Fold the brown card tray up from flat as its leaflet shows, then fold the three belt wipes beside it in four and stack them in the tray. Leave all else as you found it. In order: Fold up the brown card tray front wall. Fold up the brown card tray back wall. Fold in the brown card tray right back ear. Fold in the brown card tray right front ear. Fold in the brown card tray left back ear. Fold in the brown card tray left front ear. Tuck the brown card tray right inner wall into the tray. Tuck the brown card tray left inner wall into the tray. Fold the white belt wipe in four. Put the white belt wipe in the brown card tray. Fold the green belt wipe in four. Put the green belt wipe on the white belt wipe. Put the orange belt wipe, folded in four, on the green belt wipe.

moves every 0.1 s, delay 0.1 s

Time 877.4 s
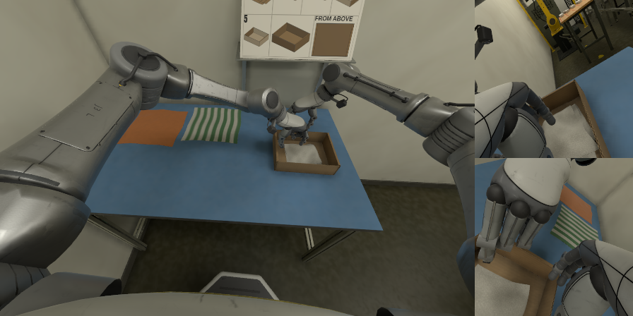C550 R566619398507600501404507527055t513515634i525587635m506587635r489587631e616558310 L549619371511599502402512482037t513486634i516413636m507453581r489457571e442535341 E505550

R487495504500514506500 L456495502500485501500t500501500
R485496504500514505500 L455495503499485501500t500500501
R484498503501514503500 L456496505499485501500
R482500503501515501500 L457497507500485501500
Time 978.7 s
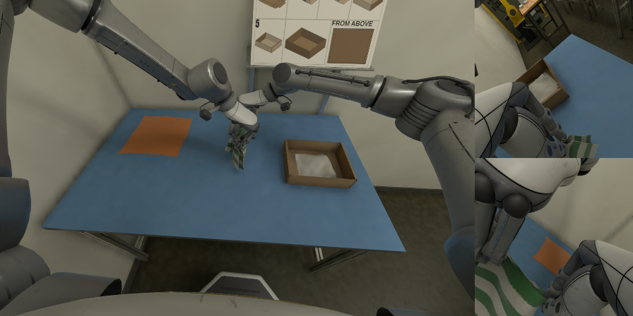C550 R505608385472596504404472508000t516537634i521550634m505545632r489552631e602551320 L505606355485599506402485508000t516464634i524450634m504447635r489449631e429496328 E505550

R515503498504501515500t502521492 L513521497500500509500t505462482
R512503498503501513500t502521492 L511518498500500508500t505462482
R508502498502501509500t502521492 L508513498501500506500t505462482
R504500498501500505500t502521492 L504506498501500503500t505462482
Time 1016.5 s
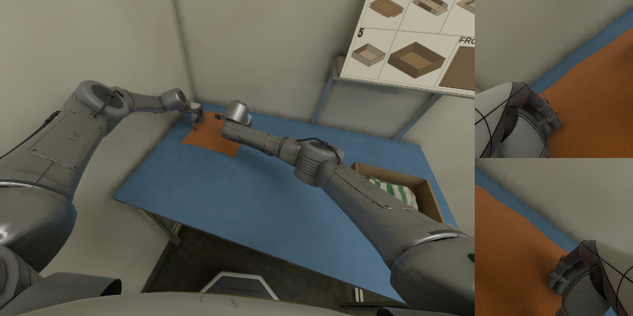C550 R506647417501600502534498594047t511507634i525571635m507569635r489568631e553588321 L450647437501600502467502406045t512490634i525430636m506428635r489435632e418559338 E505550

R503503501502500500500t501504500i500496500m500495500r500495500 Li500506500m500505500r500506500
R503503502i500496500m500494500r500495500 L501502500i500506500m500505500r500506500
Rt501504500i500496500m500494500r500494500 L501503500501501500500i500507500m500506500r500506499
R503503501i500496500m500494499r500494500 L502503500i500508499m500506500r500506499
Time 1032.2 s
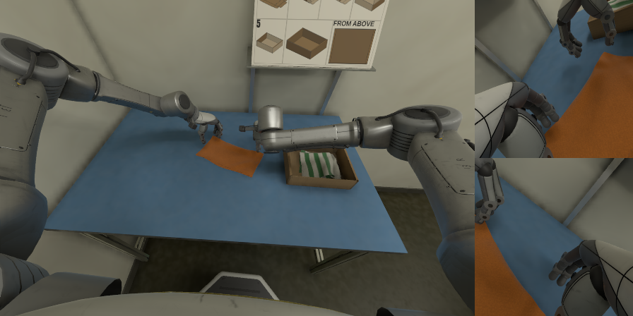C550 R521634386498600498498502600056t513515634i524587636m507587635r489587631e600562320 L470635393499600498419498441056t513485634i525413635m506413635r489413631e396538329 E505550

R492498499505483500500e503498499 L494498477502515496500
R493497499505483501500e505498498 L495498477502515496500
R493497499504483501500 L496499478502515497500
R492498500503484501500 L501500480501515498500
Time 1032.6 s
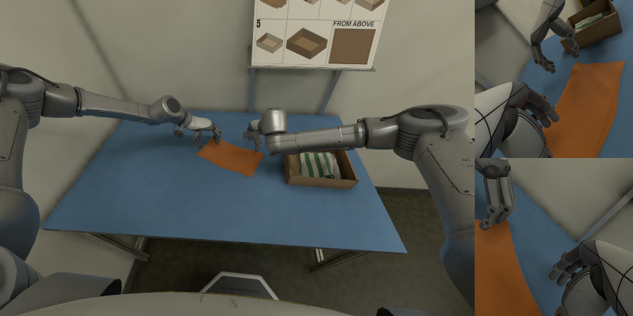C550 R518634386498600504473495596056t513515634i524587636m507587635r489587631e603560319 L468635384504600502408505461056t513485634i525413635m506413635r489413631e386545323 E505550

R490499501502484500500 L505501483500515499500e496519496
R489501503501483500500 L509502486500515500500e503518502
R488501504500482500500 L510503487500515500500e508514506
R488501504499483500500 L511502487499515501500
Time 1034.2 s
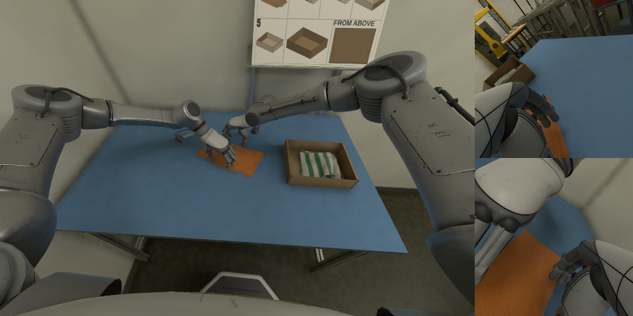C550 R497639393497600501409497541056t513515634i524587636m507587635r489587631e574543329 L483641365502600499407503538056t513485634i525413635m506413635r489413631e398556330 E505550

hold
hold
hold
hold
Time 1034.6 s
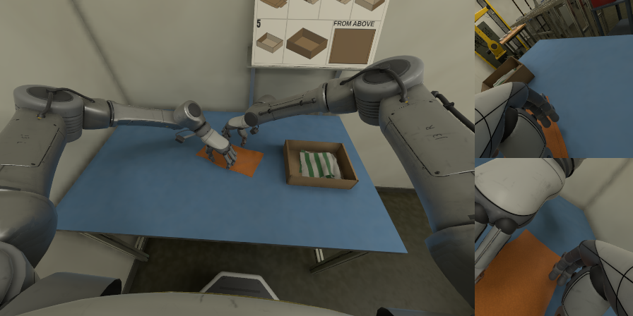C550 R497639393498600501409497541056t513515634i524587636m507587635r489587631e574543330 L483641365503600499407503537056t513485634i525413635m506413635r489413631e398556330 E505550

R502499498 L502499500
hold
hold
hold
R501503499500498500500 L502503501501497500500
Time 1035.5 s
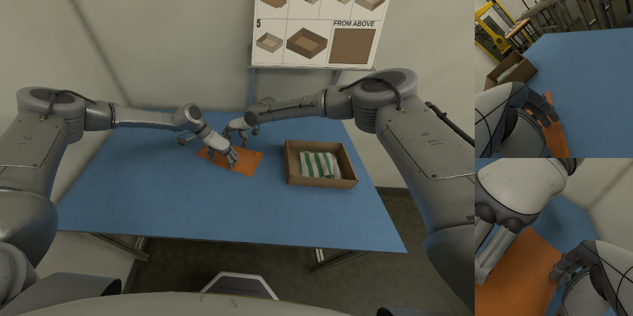C550 R498643394498600501407498537056t513515634i524587636m507587635r489587631e575550329 L484644366503600501405502530056t513485634i525413635m506413635r489413631e398558330 E505550

R500507498 L501505499
R500504498 L501504499501500500500
R501503499 L500503499
R501502498 L500502499
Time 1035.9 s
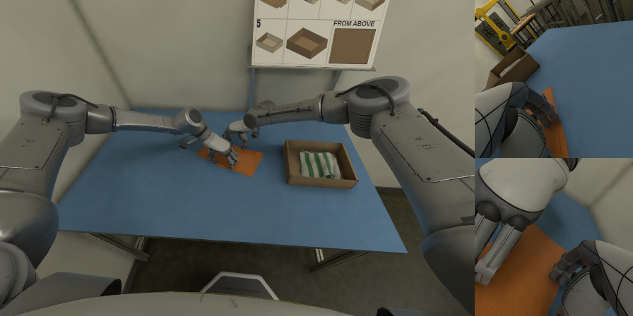C550 R498646394498600501407498537056t513515634i524587636m507587635r489587631e574553329 L484646367503600503404502527056t513485634i525413635m506413635r489413631e398559330 E505550

R501501498
L501502499
hold
Lm500501500
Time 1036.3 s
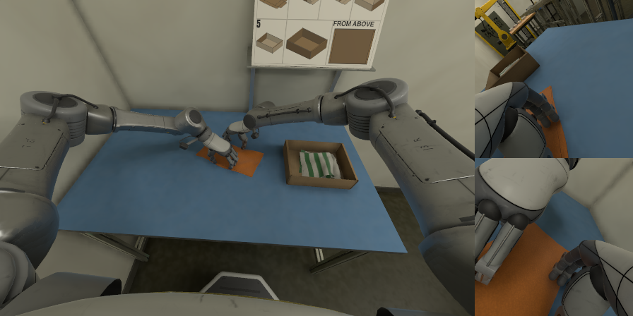C550 R498647394498600501407498537056t513515634i524587636m507587635r489587631e574553330 L484647367503600503404502527057t513486634i525413635m506413635r489413631e398559330 E505550

Lt500499500m500501501
Rt500502501i500498500m500498500r500498500 Li500502500r500502500
R500501499t501505500i500495500m500495500r500495500 Lt501495500i500505500m500505500r500505500
R499502499 L501502498
Rt501505500i500495500m500495500r500495500 L502501498i500505500m500505500r500505500
R498502499501500501500t500501500i500494500m500495500r500495500 L503502498t501495500i500505500m500505500r500505500
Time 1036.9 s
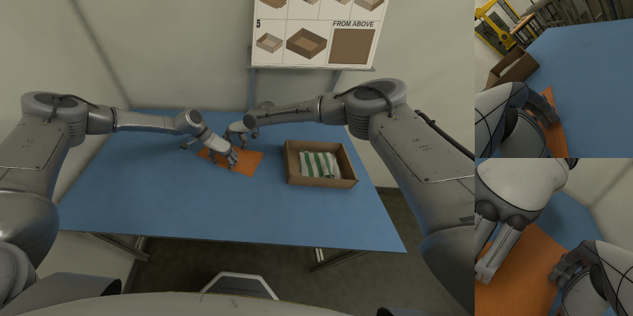C550 R498647395498600501407498538051t513515634i524583636m507582635r489583631e574553330 L485647367503600503404502527052t513485634i525417635m506416635r489417631e398559330 E505550

R497502500m500495500r500495500 L503502498m500505500r500505500
R497502500t500501500i500494500m500495500r500495500 Li500504500m500505500r500505500
R498502500i500494500m500495500r500495500 L502502498t501494500i500504500m500505500r500505500
R498502499t500502500i500494500m500495500r500495500 L503502498i500504500m500505500r500505500
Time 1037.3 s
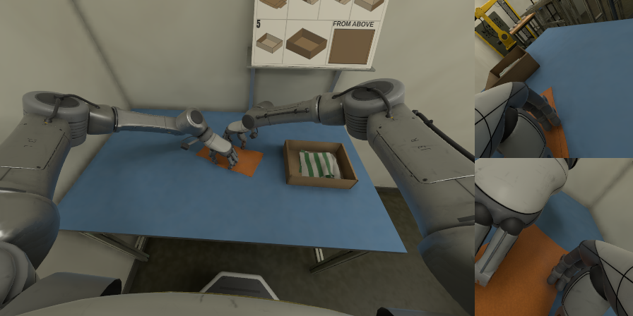C550 R497647395498600501407498538048t512512634i525577636m507576635r489576631e573553330 L485647367503600503404502527046t513484634i525423635m506421635r489424631e399559331 E505550

R498502499i500493499m500495500r500495500 L504502498i500504500m500505500r500505500
R498502499i500493499m500495500r500495500 L504502498t501493500i500504500m500505500r500505500
R498502499i500493500m500495500r500495500 L503502498i500505500m500505500r500505500
R498502500500500502500i500495500m500495500r500495500 L503502498t501492500i500505500m500505500r500505500
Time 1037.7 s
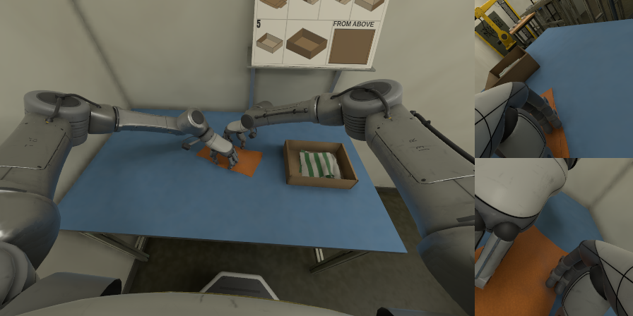C550 R496647395498600501407498538043t512510634i525569635m506569635r489570631e572554330 L487647367503600503404502527041t513484635i525428635m506426635r489431631e400559331 E505550

R498502500i500494500m500495500r500495500 L503502498499500499500t501491500i500505500m500505500r500505500
R498502499i500494500m500495500r500495500 L503502498t502491500i500505500m500505500r500505500
R498503499i500494500m500495500r500495500 L504502498t502490499i500505500m500505500r500505500
R498503499i500493499m500495500r500495500 Lt502488499i500505500m500505500r500505500
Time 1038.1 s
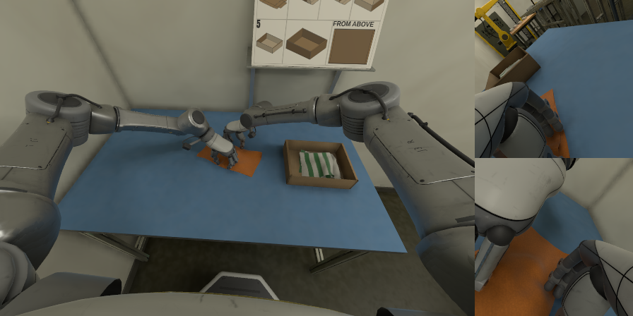C550 R495646396497600501408497538038t512508634i525563636m506563635r489563631e571555330 L487646367503600503404503527034t513483635i525434636m506432635r489437631e400559331 E505550

R498503499i500493499m500495500r500495500 L504503497t502488499i500505500m500505500r500505500
R498503499501499501500i500493499m500495500r500495500 L504503497500500499500i500506500m500505500r500505500
R498503499i500494500m500495500r500495500 L504503498t502490500i500506500m500505500r500505500
R498503499i500494499m500495500r500495500 L504503498i500506500m500505500r500505500
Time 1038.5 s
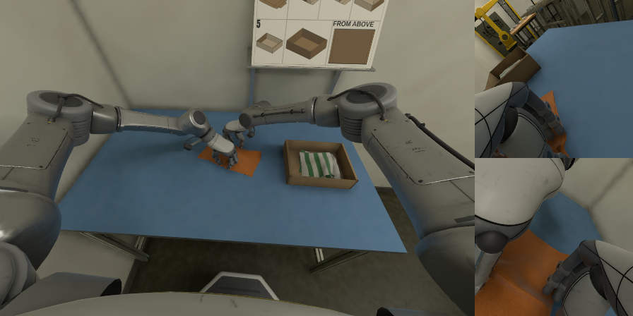C550 R494646396497600502407496538033t511507634i525557636m506556636r489557631e571556330 L488646366504600503404503527023t514478635i525440636m506438636r489443632e401560331 E505550

R497503499t502516500i499496499m500498499r500495500 L503503498t502488499i500507499m500506499r500505500
R497503499t503533496i497489495m499494496 L503503498t502486499i500507499m500506500
R497503499t505548490i495482491m499490494 L504503498499501498500t503485499m500505500
R496503499t506550486i495481490m499489495 L504503497t503485499m500505500
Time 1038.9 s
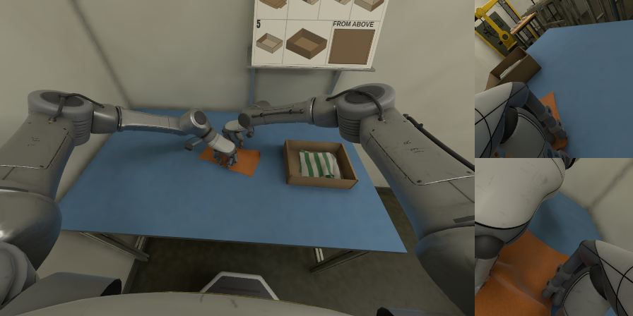C550 R493646397497600502407497538015t513517634i523547632m506550633r489552632e570556330 L489646366504600503404503527012t514474636i525447635m506445636r489449632e401560332 E505550

R497502499t503534487m500492497 L503504498t502484497i499503499m500502499
Rt503532488 L503504498t504468490i497509495m500507496
R500502499500500502500t503533487 Lt506455481i495516491m499510494
Rt503533487 Lt505459480i495516491m499511494
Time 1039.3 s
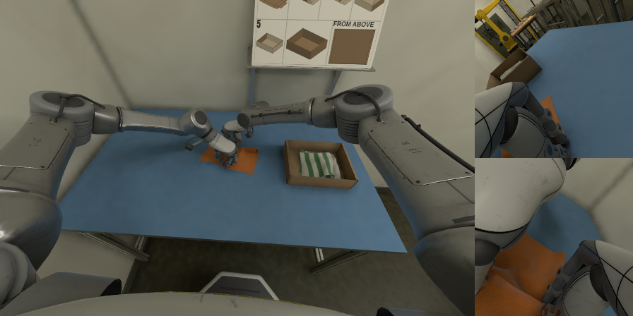C550 R492647397497600502407496537000t516532632i522544632m505545632r489551631e570557330 L490647366505600503404504528000t516463634i523454632m507448634r489449632e401560332 E505550

Rt503533487 Lt505461481i495515492
Rt503533487i496486492 Lt505463481
Rt503532487 Lt504464481
Rt503532487 Lt504464482m502509496
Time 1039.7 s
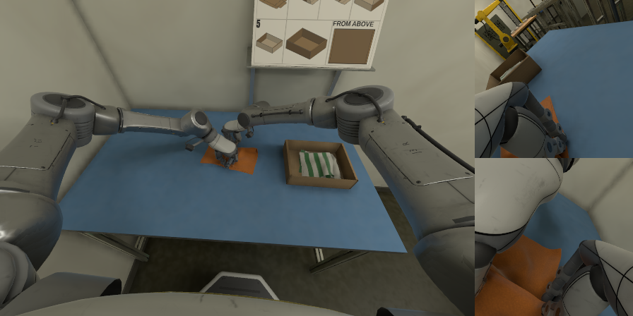C550 R492647397496600501407495538000t516535632i523546633m505542630r489551631e570557330 L490647366505600503404504528000t517459633i524452634m503450633r489450631e401561331 E505550

Rt503532486 Lt504465482
Rt503532486 Lt504464481
Rt503532486 Lt505464481m499511494
Rt503532486 Lt505464481
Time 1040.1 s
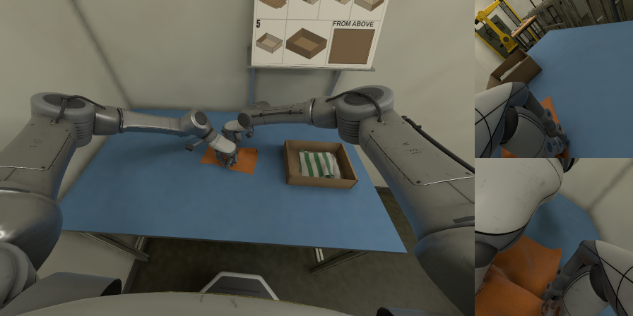C550 R492647397496600501407496538000t516535632i524547633m505542630r489551631e570557330 L490647366505600503404504528000t517459634i524452634m507449634r489449631e401561331 E505550

R499500499t503532486 L500500498t505464481
R499498499t503532486 L500498498t505463481
R500495498t503531486m500498499e499497500 L499495498t505463481
R500492498t503531486 L499492498t505463481
R500489498t503531486 L499490499t505463481
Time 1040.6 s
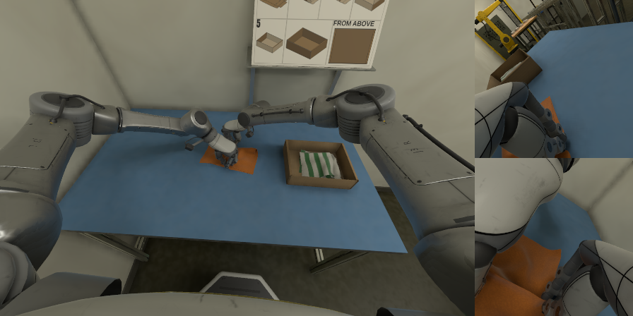C550 R492646396495600501407495538000t516536632i524547633m506543631r489551631e570554330 L490646365505600502404505528000t517459634i524452634m507449634r489449631e400559331 E505550

R502488498t503531486 L500489499t505463481
R502488498t503530486 L500489499t505463481
R502489498t503530486 L500490499t505463481m498511494
R502491498t503530486 L500492499t505463481
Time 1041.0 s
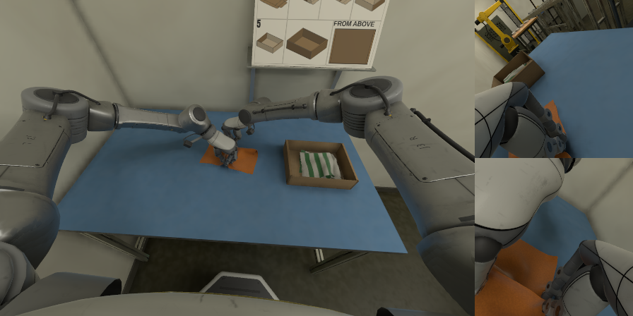C550 R493641396495600502407495537000t516537632i524547633m506542630r489551631e571551330 L490641365505600502404505528000t517459634i524452634m507449635r489449631e399556331 E505550

R501494498t503530486 L500494499t505463481
R500497498t503530486 Lt505463481
R500498498t503530486 L501498499t505463481
Rt503530486 Lt505463481
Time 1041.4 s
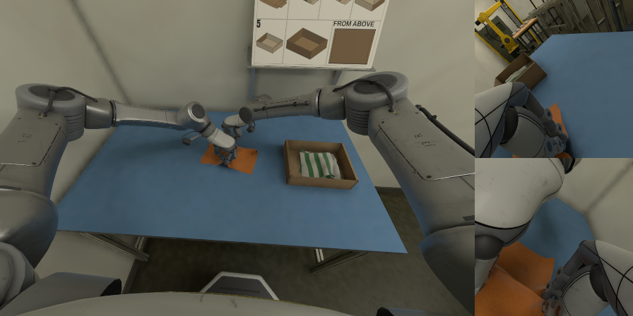C550 R493640396495600502407495537000t516537632i524547633m506542630r489551631e572550330 L490640365506600502404505528000t517459634i524452634m506449635r489449631e399556331 E505550

Rt503530486 Lt505463481
Rt503530486 Lt505463481
R501498498501500500500t503530486 L500498498t505463481
R501494498503500499500t503530486 L501494498500499501500t505463481
R500489497504499499500t503530486 L501490498t505463481
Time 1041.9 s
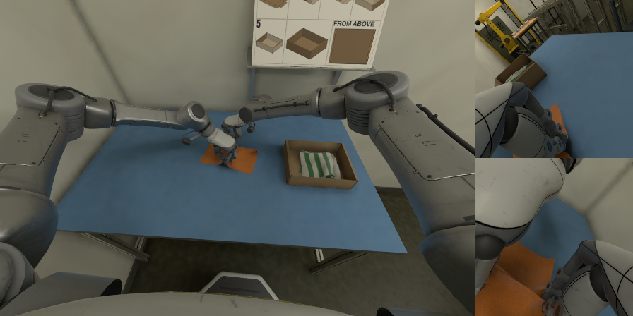C550 R493639396496600503407495537000t516537632i524547633m506542630r489551631e572548330 L490639365505600502404504527000t517459634i524452634m506449635r489449631e399554331 E505550

R501483496503499500500t503530486 L502485496501499502500t505463481
R502481495501499502500t503530486 L502481495501499503500t505463481
R502479495501498502500t503530486 L503479495501499503500t505463481
R502479494501497502500t503530486e508494499 L504479495501499503500t505463481
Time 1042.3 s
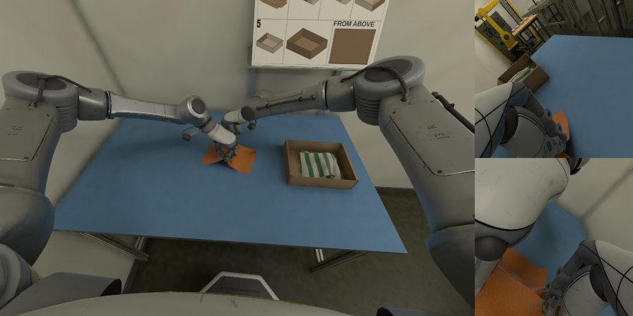C550 R493632395495600506407493535000t516537632i524547633m506542630r489551631e575542329 L490631364502600504403501526000t517459634i524452634m506449635r489449631e399547331 E505550

R502479494501498503500t503530486 L504479495501498503500t505463481
R501479493501498503500t503530486 L504480494500498504500t505463481
R502479493500497503500t503530486 L505480493500498504500t505463481
R503479493501496504500t503530486 L506480493501498504500t505463481
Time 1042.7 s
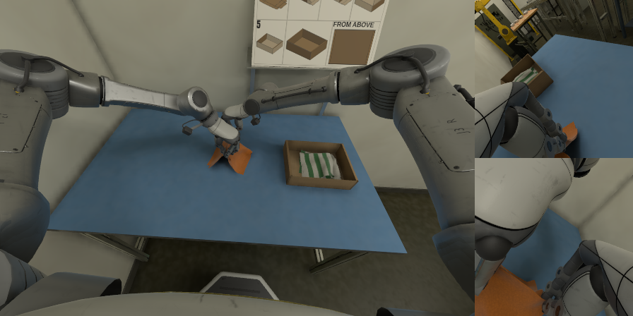C550 R493623393490599507406489531000t516537632i524547633m506542630r489551631e580538328 L491623362496600505403495523000t517459634i525452634m507449635r489449631e401538332 E505550

R505480491501496505500t503530486 L507480492501497504500t505463481
R506480490501496505500t503530486 L508480491501497504500t505463481
R507480490501496505500t503530486 L509480490501496505500t505463481
R507481489501495506500t503530486e519507494 L510481489500496505500t505463481
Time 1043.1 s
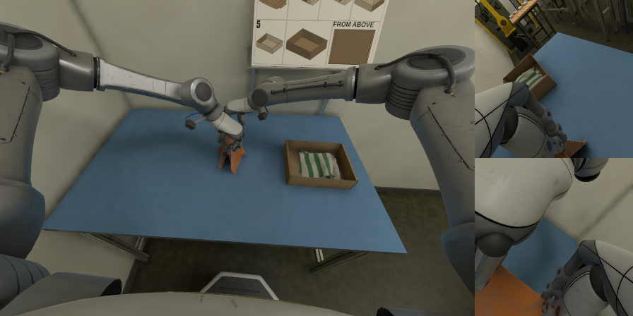C550 R495615390483598509405482526000t516537632i524547633m506542630r489551631e589538326 L494615359490599506402489518000t517458634i525452634m507449635r489449631e404527332 E505550

R507483490501495506500t503530486e518511494 L510483490500496504500t505463481
R506485491501496505500t503530486e516513495 L509486491500497504500t505464481
R505488492501497504500t503530486e513512496 L507488493501497503500t505464481
R504492494500498504500t503530486e509511497 L505491494500498502500t505464481
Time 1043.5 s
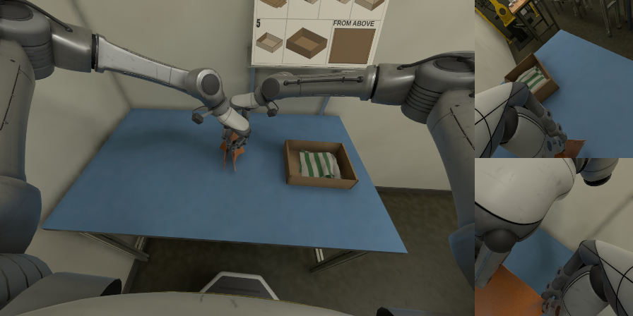C550 R497608386476597510405474520000t516537632i524547633m506542630r489551631e596539323 L497609356484599506402483513000t517458634i525452634m507449635r489449631e409518332 E505550

R501496496t503530486 L502496496500499501500t505464481
R501498499500499501500t503530486 L501498499t505464481
R500499499t503530486 Lt505464481
Rt503530486 Lt505464481
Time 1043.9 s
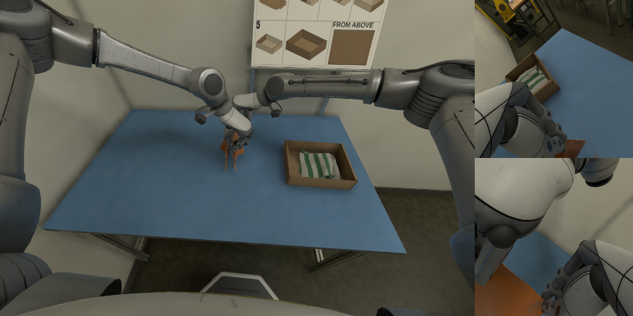C550 R497608386473596509406472518000t516537632i524547633m506542630r489551631e598541323 L498609355483598506402483512000t517458634i525452634m507449635r489449631e410517332 E505550

Rt503530486 Lt505464481
R500499498t503530486 Lt505464481
R499499498t503530486 L500499498t505464481
Rt503530486 L499499498t505464481
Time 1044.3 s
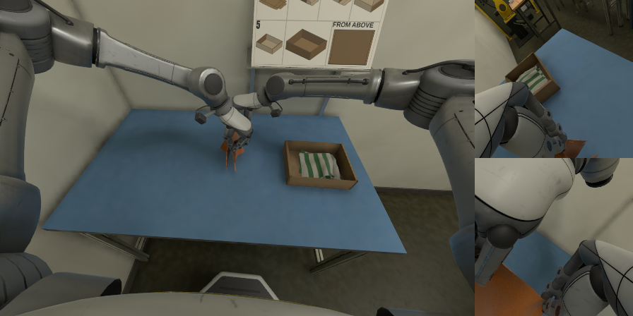C550 R497608386473596509406472518000t516537632i524547633m506542630r489551631e597541323 L498608355483598506402483512000t517458634i525452634m507449635r489449631e410517332 E505550

R499499498t503530486 L499499498t505464481
Rt503530486 L500499498t505464481
Rt503530486 Lt505464481
Rt503530486 Lt505464481
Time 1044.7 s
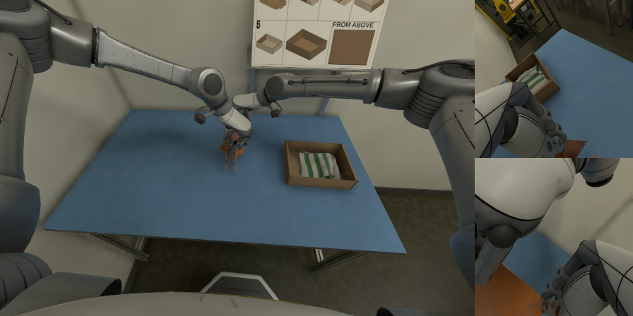C550 R497608385473596509406472518000t516537632i524547633m506542630r489551631e597541323 L498608355483598506402483512000t517458634i525452634m507449635r489449631e410517332 E505550

Rt503530486 Lt505464481
Rt503530486 Lt505464481
Rt503530486 Lt505464481
Rt503530486 Lt505464481
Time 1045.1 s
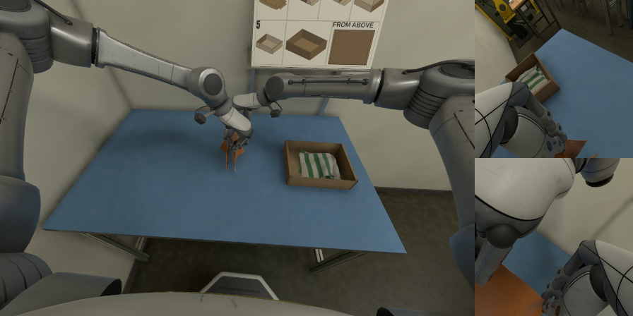C550 R497608385473596509406472518000t516537632i524547633m506542630r489551631e597541323 L498608355483598506402483512000t517458634i525452634m507449635r489449631e410517332 E505550

Rt503530486 Lt505464481
Rt503530486 Lt505464481
Rt503530486 Lt505464481
Rt503530486 Lt505464481
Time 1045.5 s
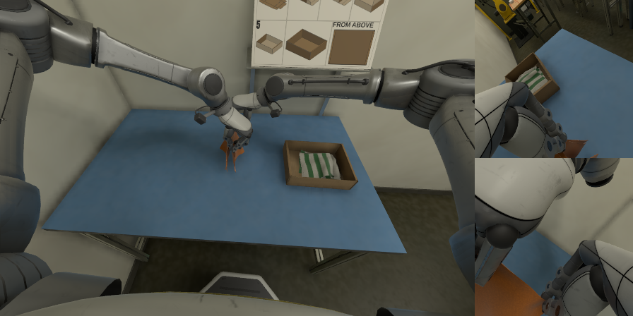C550 R497608385473596509406472518000t516537632i524547633m506542630r489551631e597541323 L498608355483598506402483512000t517458634i525452634m507449635r489449631e410517332 E505550

Rt503530486 Lt505464481
R505500499500500501500t503530486 L505501499500500501500t505464481
R511500499501500504500t503530486 L510504499500500502500t505464481
R518501499501499506500t503530486 L517507499500500503500t505464481
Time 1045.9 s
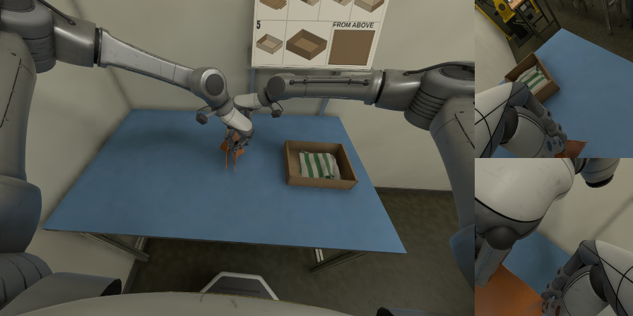C550 R499608386471595509406470518000t516537632i524547633m506542630r489551631e600543322 L500609355482598506403481512000t517458634i525452634m507449635r489449631e413517333 E505550

R522502499501499508500t503530486 L522509498501500504500t505464481
R524503499502499509500t503530486 L523510499501500504500t505464481
R524503498502499509500t503530486 L523509498501500504500t505464481
R523503498501499509500t503530486e517530486 L522507498501500504500t505464481
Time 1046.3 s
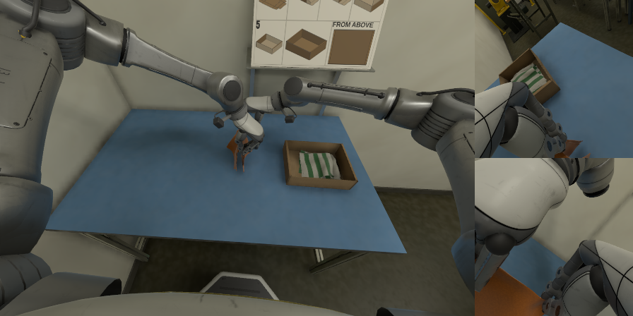C550 R508609385460591511410458516000t516537632i524547633m506542630r489551631e609555315 L509614355476597506404475512000t517458634i525452634m507449635r489449631e425517336 E505550

R522504498501499509500t503530486 L521505498501500505500t505464481
R522504498501499509500t503530486 L521505498501500505500t505464481
R523504498501500510500t503530486 L521504497501500505500t505464481
R523505497502500510500t503530486 L521505497501500505500t505464481
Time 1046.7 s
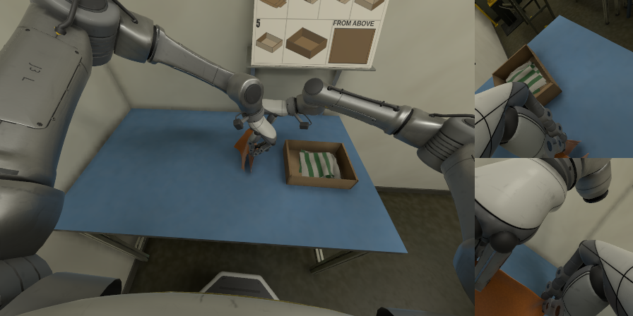C550 R517610385448584513417446515000t517537632i524548633m506542630r489551631e616566309 L518615355469595507406468512000t517458634i525452634m507449635r489449631e439516338 E505550

R523505497502499511500t503530486 L521505497501500505500t505464481
R523505498501499510500t503530486 L520506497501500505500t505464481
R522506498501499509500t503530486e501525488 L519506498501500505500t505464481
R521505498501499508500t503530486e500520490 L519505498501500504500t505464481
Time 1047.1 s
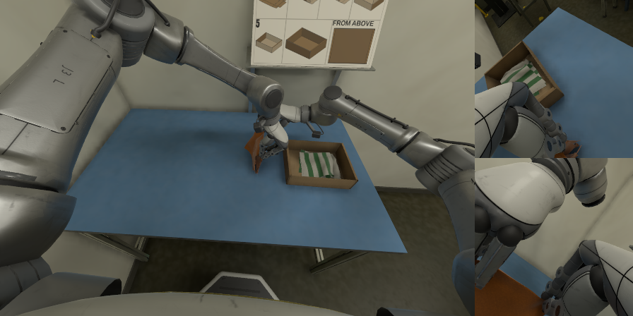C550 R527612384436576514425435512000t517537632i524548633m506542630r489551631e619578301 L526618354461592508409461512000t517458634i525452634m507449635r489449631e453517337 E505550

R520505497501499507500t503530486e498522490 L519504497501500504500t505464481
R520504497501499506500t503530486e497524490 L519503496502500504500t505464481
R520504497501499506500t503530486e497519492 L519503496502500504500t505464481
R521504497501499505500t503530486e497514494 L519503497501500503500t505464481
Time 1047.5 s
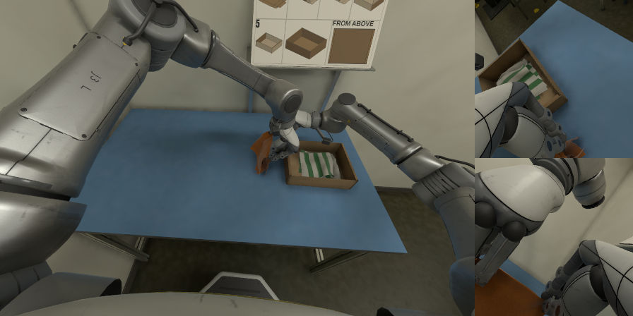C550 R536614383429569515432428510000t517537632i524548633m506542630r489551631e620586296 L535620353455589509412455511000t517458634i525452634m507449635r489449631e465518336 E505550

R521503497500499505500t503530486e496514494 L518503497500500503500t505464481
R520504497500499504500t503530486e495516494 L518502496500500503500t505464481
R520504497500499503500t503530486 L518502496501500503500t505464481
R520504497t503530486 L518502496t505464481
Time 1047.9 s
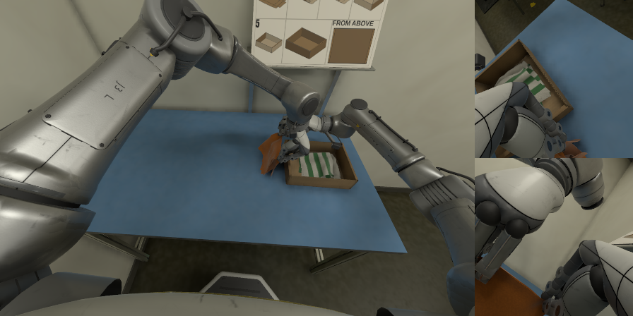C550 R545616382425565515436424509000t517537632i524548633m506542630r489551631e620591293 L543621352451587509414450511000t517458634i525452634m507449635r489449631e475522333 E505550

R520503496500499501500t503530486 L519502496t505464481
R519503496t503530486 L519502496t505464481
R519503497501500500500t503530486 L519502495t505464481
R520503497t503530486 L519502495t505464481
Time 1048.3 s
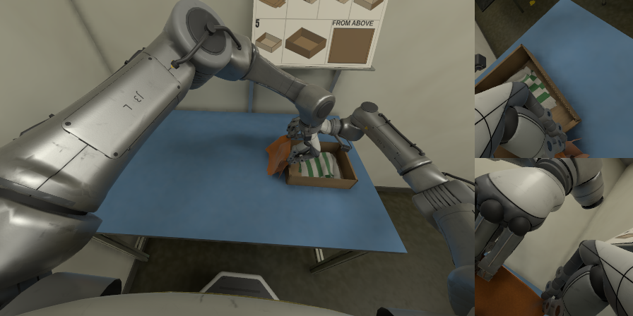C550 R554618381425564515437423509000t517537632i524548633m506542630r489551631e622592290 L552622351451586509414450511000t517458634i525452634m507449635r489449631e483526331 E505550

R520503496t503530486 L519502496t505464481
R520503496t503530486 L519503496t505464481
R520504496500499499500t503530486e500495503 L519503495t505464481
R520504497500498497500t503530486e500491506 L519503496500500497500t505464481
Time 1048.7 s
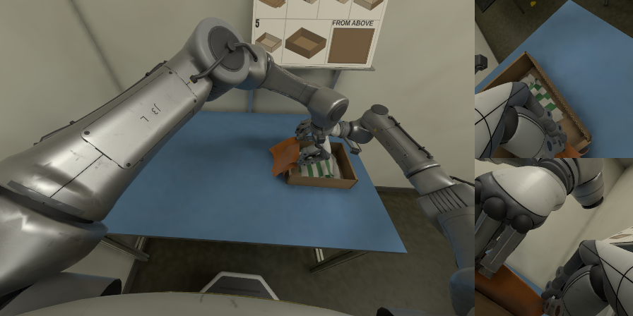C550 R564620380425564515436423508000t517537632i524548633m506542630r489551631e623592289 L560624350451586509414450511000t517458634i525452634m507449635r489449631e490531328 E505550

R518503497500498495500t503530486 L519504496500500495500t505464481e506521498
R517504497499498492500t503530486 L518504496500500493500t505464481e503525501
R517504497499498490500t503530486 L517504496499500492500t505464481e499524502
R518504497499498489500t503530486 L517504497499500491500t505464481e500521501
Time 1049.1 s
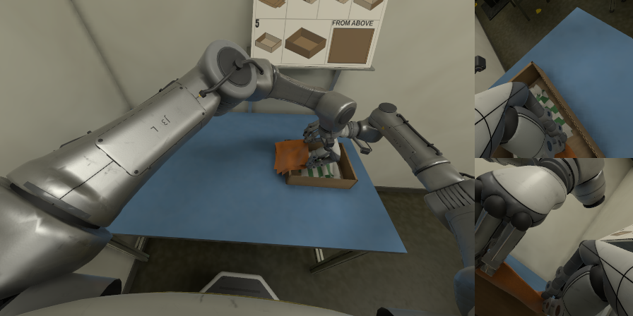C550 R572623379431572512429430507000t517538632i524548634m506542630r489551631e625587290 L569626349458590508410457511000t517458634i525452634m507449635r489449631e491539328 E505550

R517504497499499489500t503529486 L517505497499500491500t505464481e502520500
R517506497499499488500t503529486 L517506496500500491500t505464481
R516506497500499487500t503529486 L517507496500500490500t505464481
R516507496500499486500t503529486 L517507496499500490500t505464481
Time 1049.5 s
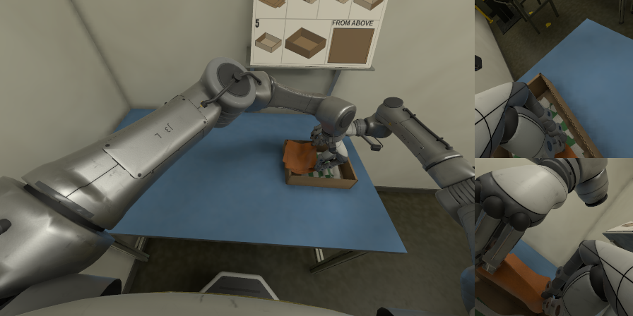C550 R580626378444582511418444507000t517538632i524548634m506542630r489551631e628582289 L578629348470595507406469512000t517458634i525452634m507449635r489449631e492545328 E505550

R515507496500500485500t503529486 L516508496499500490500t505464481
R514508497500500484500t503529486 L515509496499500489500t505464481
R514509497500499484500t503529487 L515509497499500489500t505464481
R514510497501499483500t503528487 L514511498499500490500t505464481
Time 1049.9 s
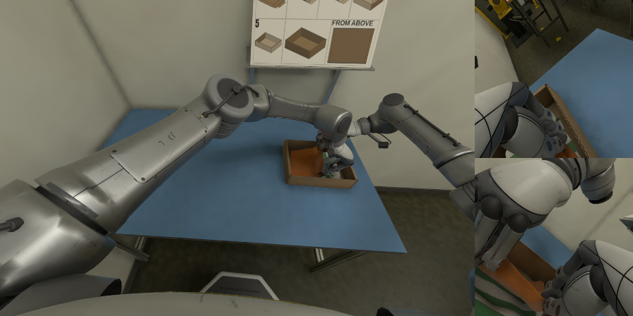C550 R588631377464593510407464506000t517539632i524549634m506542630r489551631e631578288 L586634347484599505402483512000t517458634i525452634m507449635r489449631e491552327 E505550

R513511497501499483500t503528487e503488503 L514512497499500490500t505464481
R512510497500499485500t503528487 L513510497499500490500t505464481
R510508498499500487500t503528487 L510509498500500490500t505464481
R506507499500500489500t503528487 L507507498500500491500t505464481
